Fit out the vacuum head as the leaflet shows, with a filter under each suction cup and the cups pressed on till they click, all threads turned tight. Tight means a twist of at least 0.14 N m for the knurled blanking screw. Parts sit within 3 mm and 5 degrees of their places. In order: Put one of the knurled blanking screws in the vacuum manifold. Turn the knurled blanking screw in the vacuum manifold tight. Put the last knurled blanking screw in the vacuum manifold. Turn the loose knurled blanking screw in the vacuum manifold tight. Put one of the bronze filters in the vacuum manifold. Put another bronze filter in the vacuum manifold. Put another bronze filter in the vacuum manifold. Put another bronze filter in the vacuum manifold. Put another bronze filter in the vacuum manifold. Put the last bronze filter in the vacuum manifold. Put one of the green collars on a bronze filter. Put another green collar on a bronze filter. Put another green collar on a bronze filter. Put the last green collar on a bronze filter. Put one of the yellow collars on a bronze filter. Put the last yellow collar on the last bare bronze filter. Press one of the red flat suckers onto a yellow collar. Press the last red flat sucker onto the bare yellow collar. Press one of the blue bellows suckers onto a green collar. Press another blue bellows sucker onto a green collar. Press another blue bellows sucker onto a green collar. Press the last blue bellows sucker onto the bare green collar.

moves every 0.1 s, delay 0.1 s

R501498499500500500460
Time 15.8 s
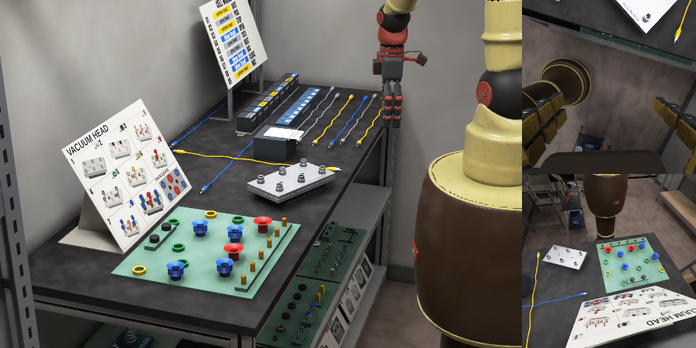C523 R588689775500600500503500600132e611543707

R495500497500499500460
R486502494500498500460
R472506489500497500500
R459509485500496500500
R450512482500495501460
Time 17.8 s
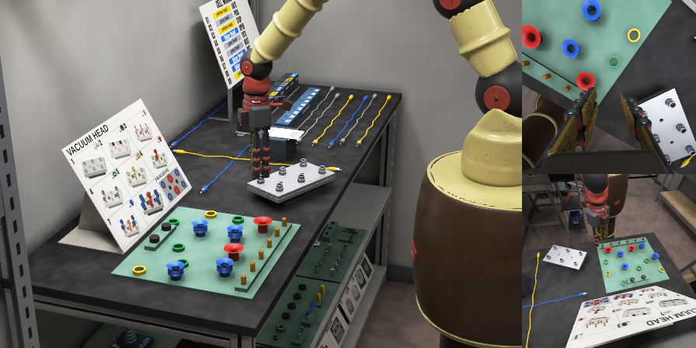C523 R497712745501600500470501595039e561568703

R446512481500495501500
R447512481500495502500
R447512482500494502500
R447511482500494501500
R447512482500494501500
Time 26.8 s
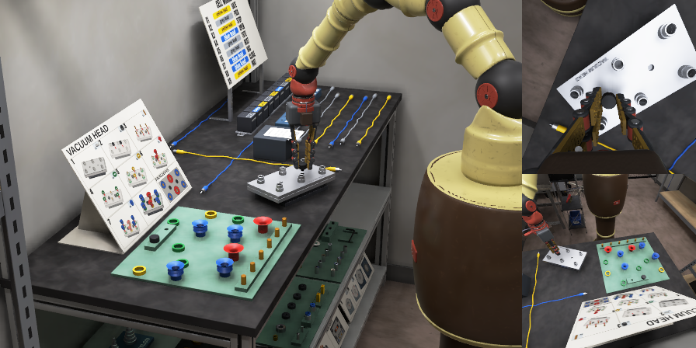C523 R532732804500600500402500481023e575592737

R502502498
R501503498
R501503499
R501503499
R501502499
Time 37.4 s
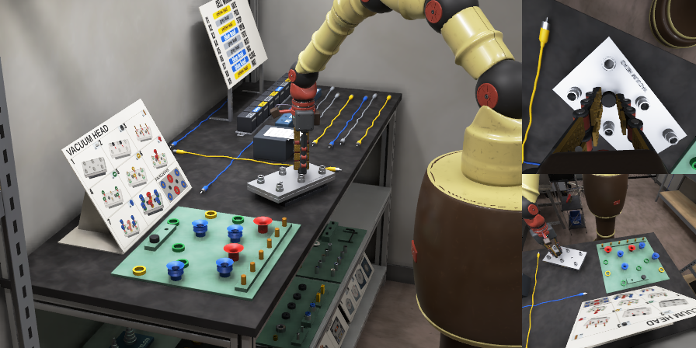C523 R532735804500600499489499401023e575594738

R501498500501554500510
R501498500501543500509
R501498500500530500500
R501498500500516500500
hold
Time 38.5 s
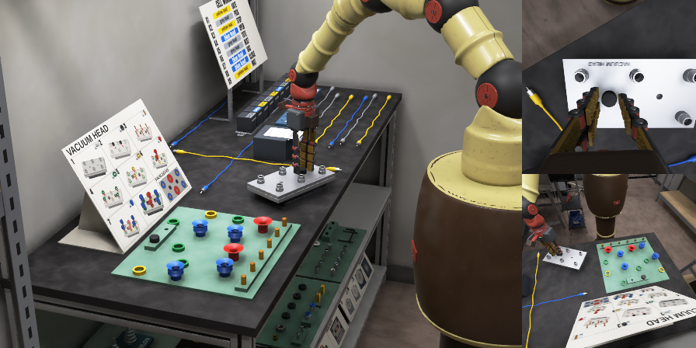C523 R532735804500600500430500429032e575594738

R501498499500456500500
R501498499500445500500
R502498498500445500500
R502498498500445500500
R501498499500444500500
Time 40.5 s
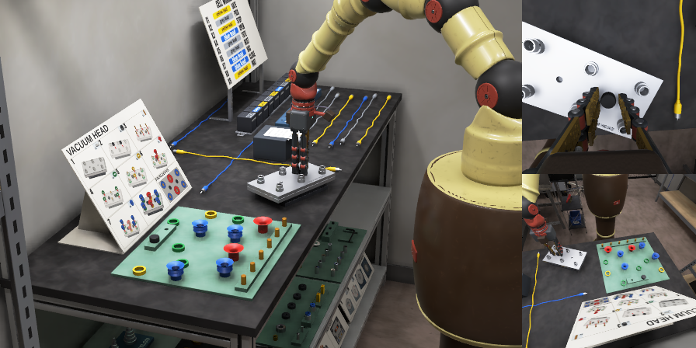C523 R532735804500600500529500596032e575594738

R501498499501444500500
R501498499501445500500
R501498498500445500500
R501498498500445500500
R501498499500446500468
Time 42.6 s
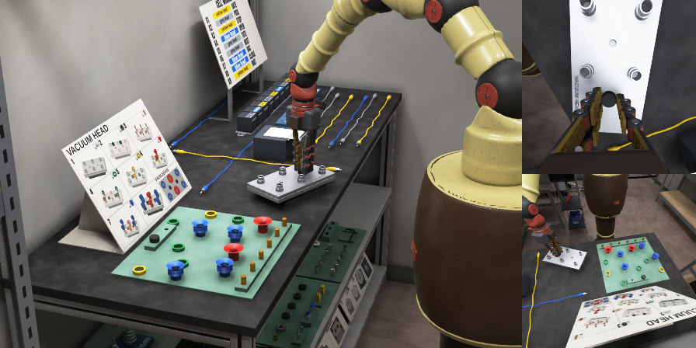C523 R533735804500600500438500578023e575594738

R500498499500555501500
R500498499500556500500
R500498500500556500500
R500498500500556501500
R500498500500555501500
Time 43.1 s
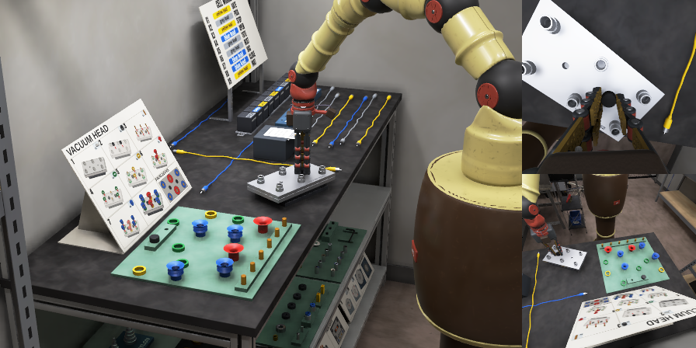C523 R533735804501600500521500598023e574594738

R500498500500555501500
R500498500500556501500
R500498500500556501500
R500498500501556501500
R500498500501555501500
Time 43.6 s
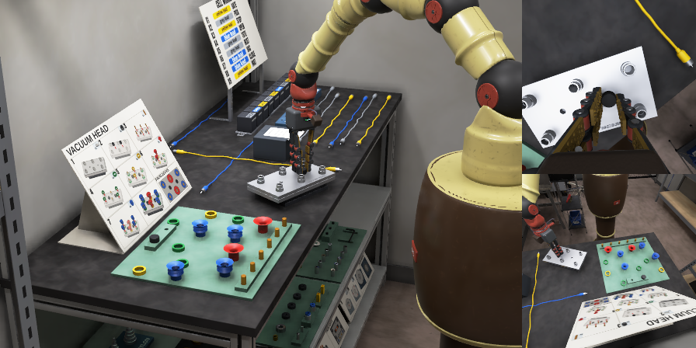C523 R533735804501600499593499537023e575594738

R500498501500555501500
R500498501500556501500
R501498501501556500500
R501498501501556500500
R501498501501555500500
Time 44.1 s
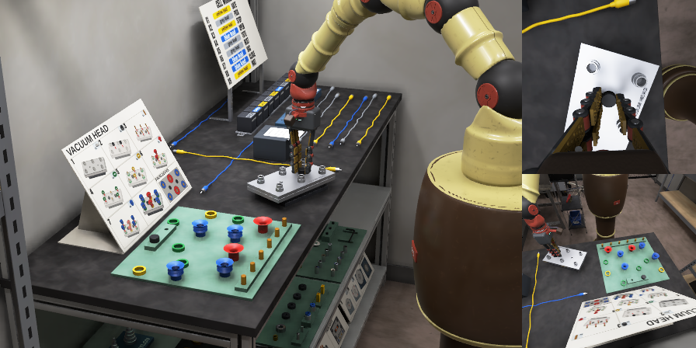C523 R532735804501600499576499435023e575594738

R501498500501555500500
R501498500501556500500
R501498500500556500500
R501498500500556500500
R501498500501555500500
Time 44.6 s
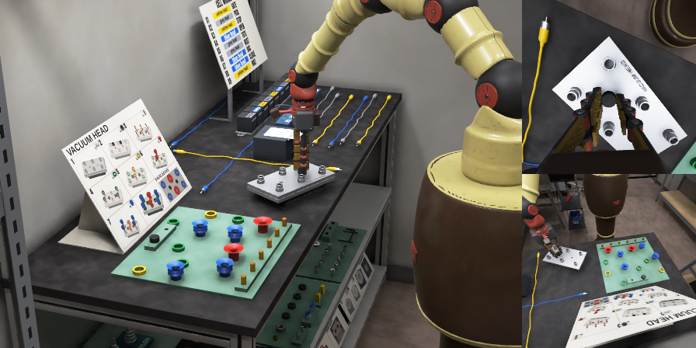C523 R532735804500600499489499401023e575594738

R502498500501553500510
R502498500500543500509
R501498500500530500500
R501498499501516500500
R501498498
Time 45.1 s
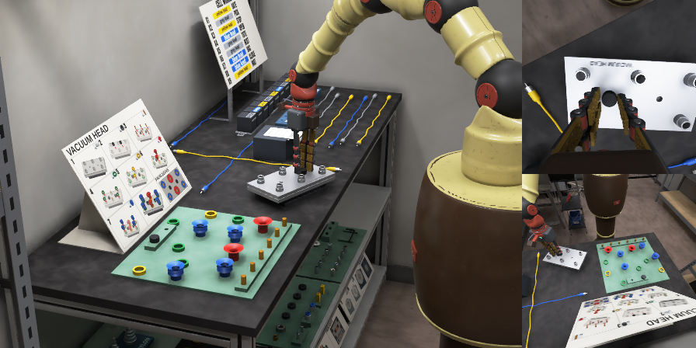C523 R532735804500600500430500428032e575594738

hold
hold
hold
hold
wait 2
R501498499500478500500
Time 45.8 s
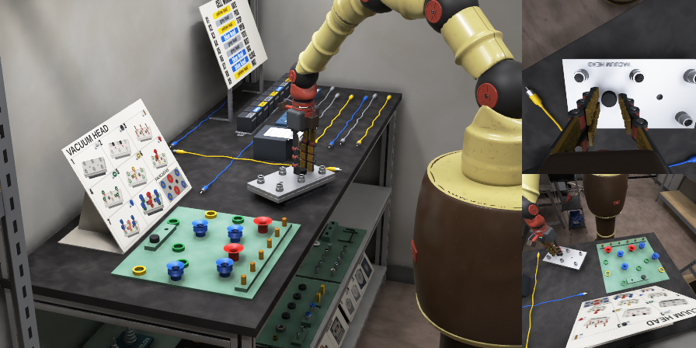C523 R532735804500600500430500429032e575594738

R501498499500456500500
R501498499500445500500
R502498499500445500500
R502498499500445500500
R501498499500444500500
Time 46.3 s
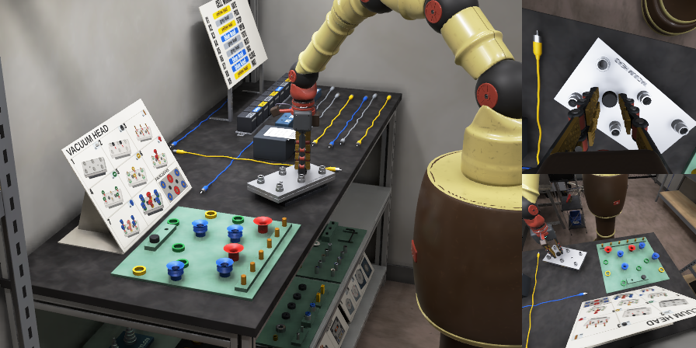C523 R533735804500600500510500400032e575594738

R501498499500444500500
R501498499500445500500
R501498499500445500500
R501498499500444500500
R501498498500444500500
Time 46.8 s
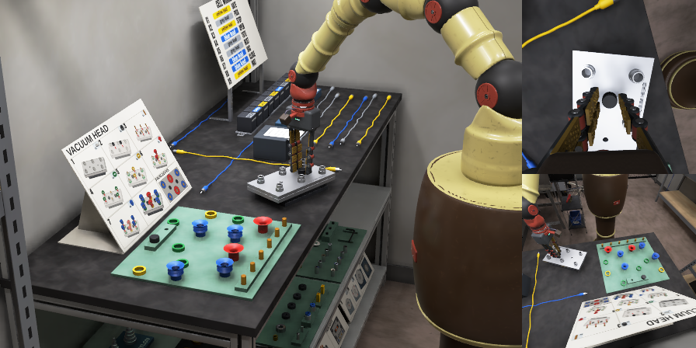C523 R532735804501600500588499453032e575594738

R501498498500445500500
R501498499500445500500
R501498499500445501500
R501498499500444501500
R501498499501444500500
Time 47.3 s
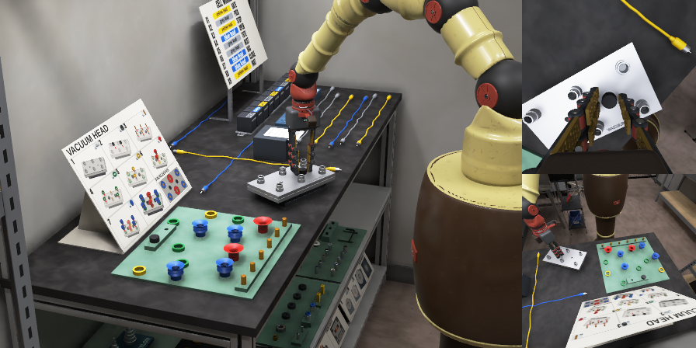C523 R532735804500600499588500547032e575594738

R501497499501445500500
R501498499500445500500
R501498499500445500500
R501498499501444500500
R501498499501444500500
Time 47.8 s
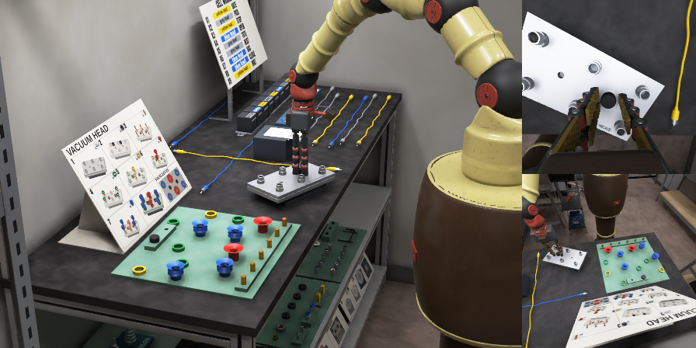C523 R532735804500600500510500600032e575594738

R501498498500444500500
R501498499500445500500
R501498499500445500500
R502498499501445500500
R501498499501446500468
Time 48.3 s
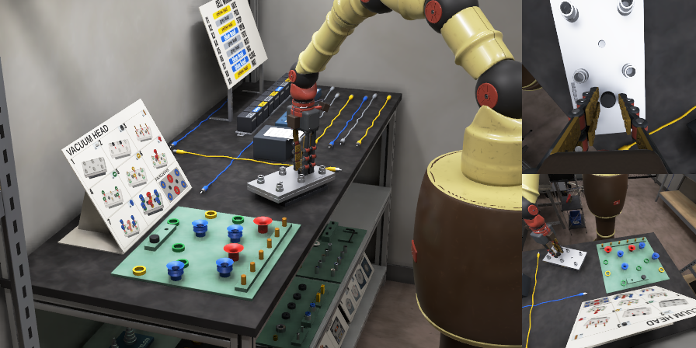C523 R532735804500600500423500564032e575594738

R501497499500457500500
R501497499500470500500
R501498499500485500500
hold
hold
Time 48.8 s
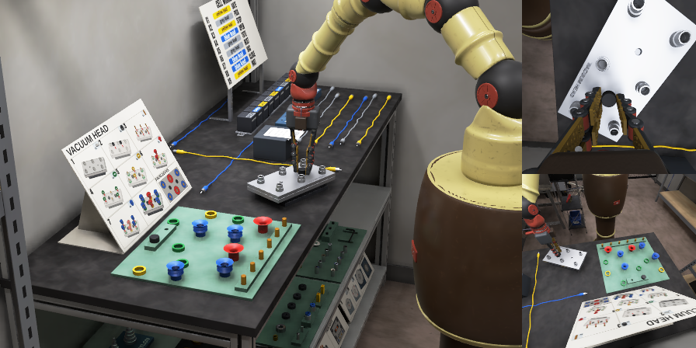C523 R533735804500600500402500522024e575594738

R501498499500522500500
R501498499500544500500
R501498499500555501500
R500498499500556501500
R500498499500556500500
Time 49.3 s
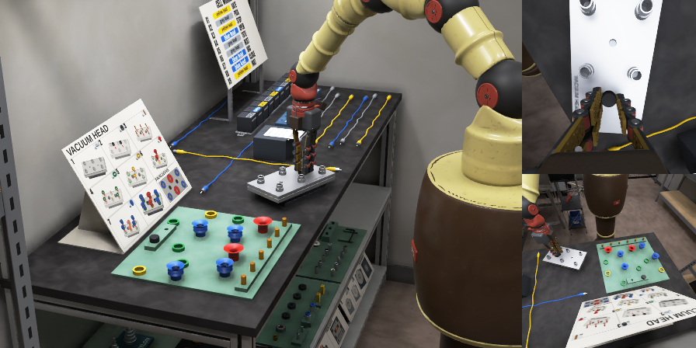C523 R533735804500600500438500579023e575594738

R500498499500556500500
R500498499500556500500
R500498499500556501500
R500498500500556501500
R499498500500556501500
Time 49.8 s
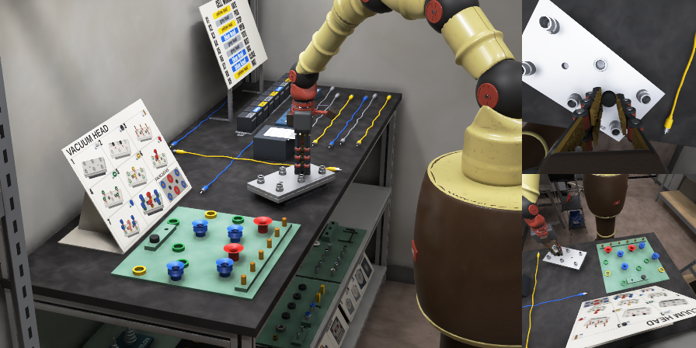C523 R533735804501600500532500595023e575594738

R499498500500556500500
R499498500500557501500
R500498501501557501500
R500498501501556501500
R500498501501556501500
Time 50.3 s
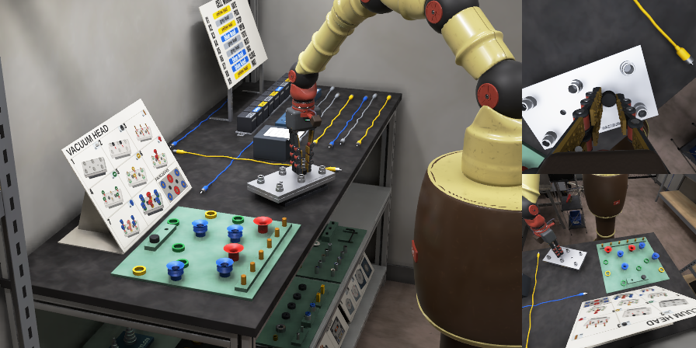C523 R533735804501600499597499525023e575594738

R500498501501554501500
R500498501501543500500
R501498501500530500500
R501498501501517501500
R501498501501507501500
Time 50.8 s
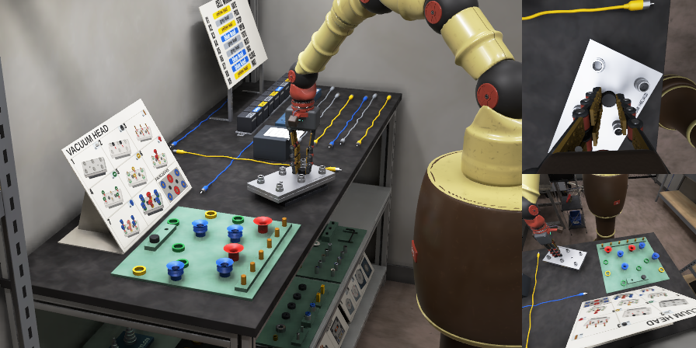C523 R532735804501600499592499461023e575594739

hold
hold
R500498500501508500500
R500498500500515500500
R500498500500515500500
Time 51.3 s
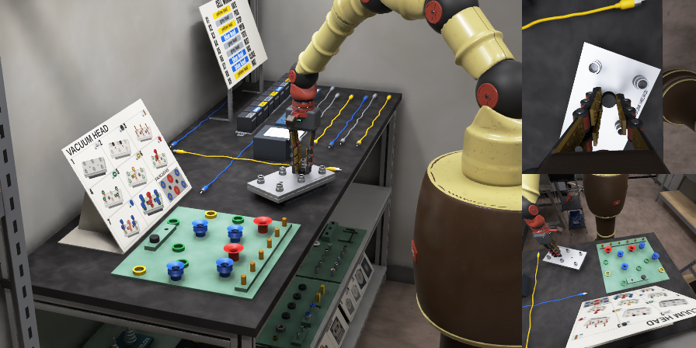C523 R533735804501600500587499451023e574594738

R501498500500511501500
R501498500501507501500
hold
hold
R501498500501501500513
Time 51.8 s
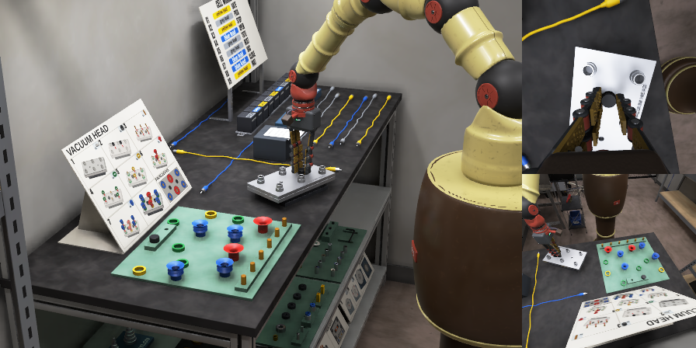C523 R533735804500600499582499443023e575594738

hold
hold
hold
hold
hold
hold
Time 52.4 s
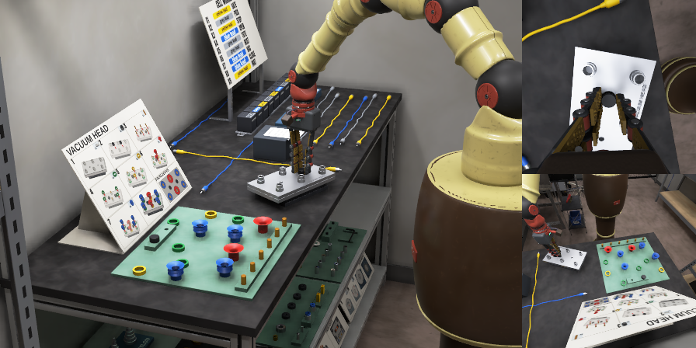C523 R533735804500600500582499442024e575594738

R501498499
hold
hold
hold
R501498499
hold
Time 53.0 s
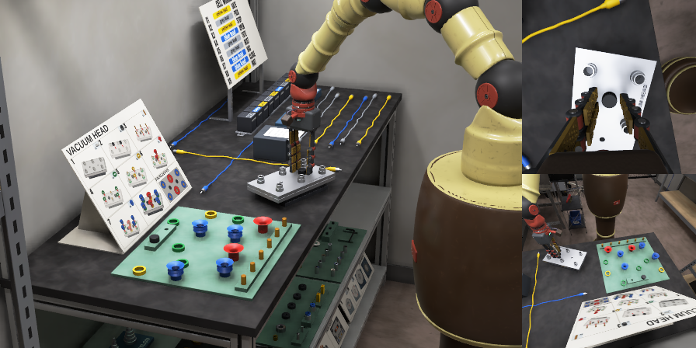C523 R532735804500600500581500442036e575594738

hold
R501489499
R500480497500499500500
R493474492500494500500
R487477485500489500503
R481484480500484500500
R478490478500481500500
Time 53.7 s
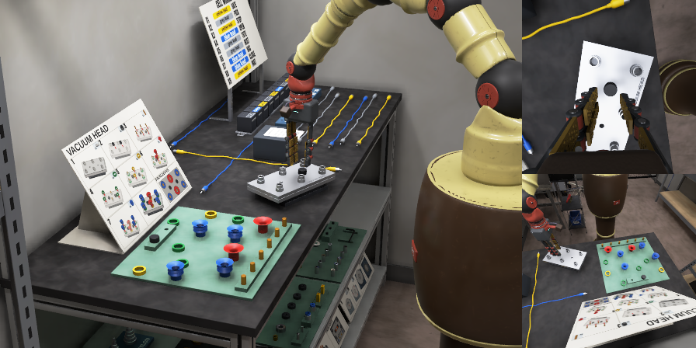C523 R529726800500600500587500451036e573587734

R477495477499480500500
R477497477499481500500
R478499477500481500500
R477499476500480500500
R477499476500480500500
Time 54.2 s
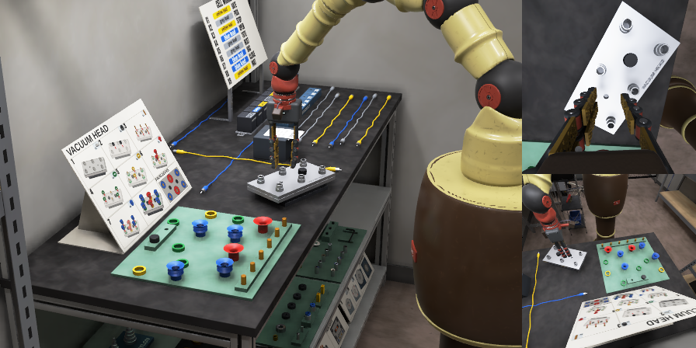C523 R516725789501600500599499483039e566586727

R477500476500480500500
R477500477500481501500
R478500477500481501500
R478500477500481500500
R477500476500480500500
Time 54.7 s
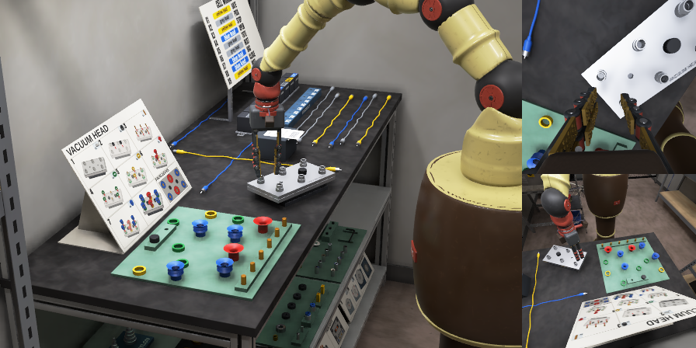C523 R505726779500600500599500515039e561586723

R477500477500480500500
R477499477500480501500
R477499477500481501500
R477499477500481500500
R477500476500480500500
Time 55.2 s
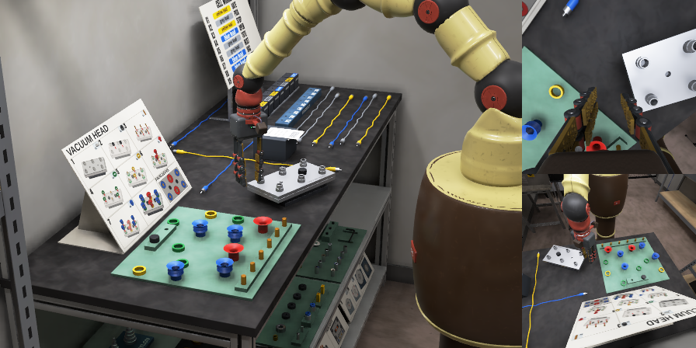C523 R492727766500600501586499551039e553588715

R477500477500480500500
R477500476500481501500
R478499477500481501500
R477499477500480500500
R477499477500480500500
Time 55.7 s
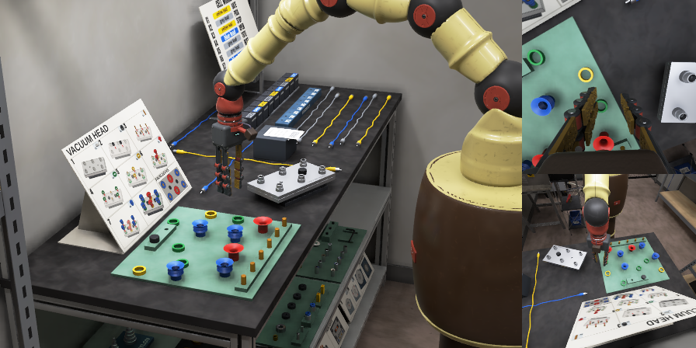C523 R480728755500600501563499577039e546591708

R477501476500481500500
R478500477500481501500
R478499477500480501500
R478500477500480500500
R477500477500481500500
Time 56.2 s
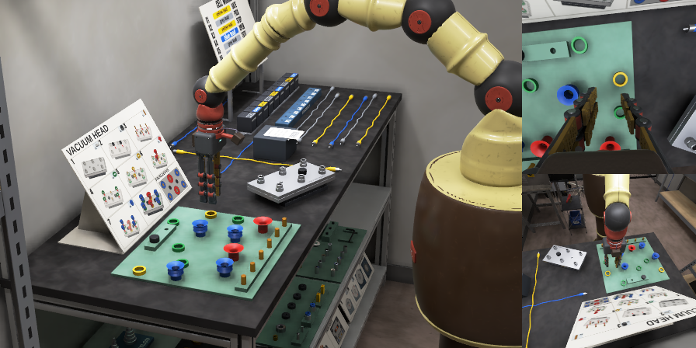C523 R467729744500600501532499595039e540595702

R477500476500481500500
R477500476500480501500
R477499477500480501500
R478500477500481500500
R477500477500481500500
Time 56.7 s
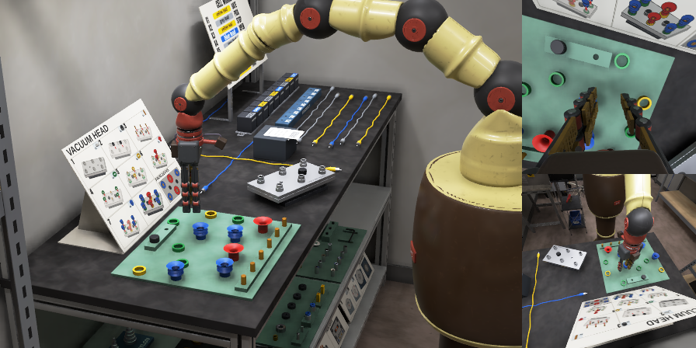C523 R455730732500600501498499600039e534601695

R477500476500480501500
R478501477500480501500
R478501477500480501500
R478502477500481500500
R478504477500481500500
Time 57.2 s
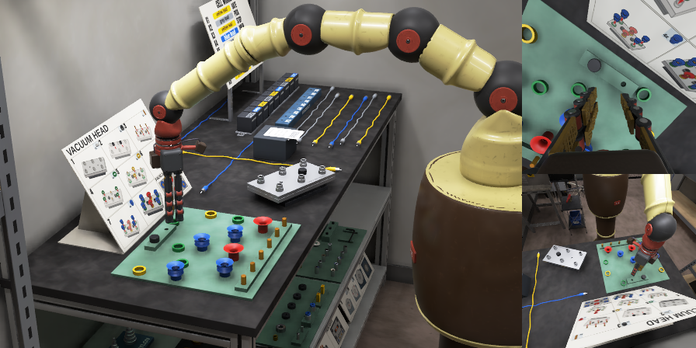C523 R443731721500600501464499593039e528609689

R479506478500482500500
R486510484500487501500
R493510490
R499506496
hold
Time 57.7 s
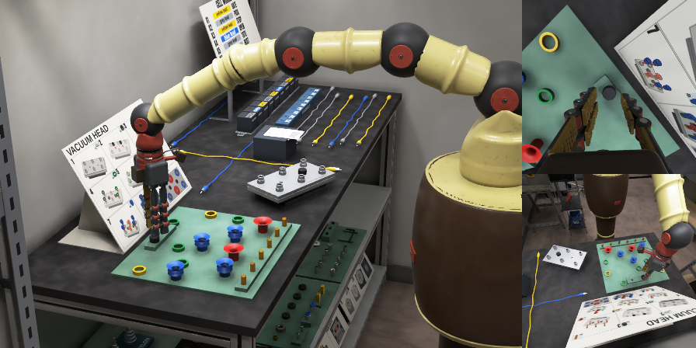C523 R435736713501600501445500583039e525617685

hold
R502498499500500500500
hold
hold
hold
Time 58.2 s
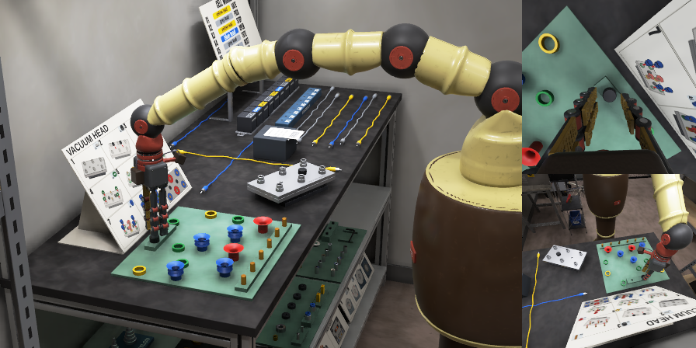C523 R434736713500600501445499583039e525618685

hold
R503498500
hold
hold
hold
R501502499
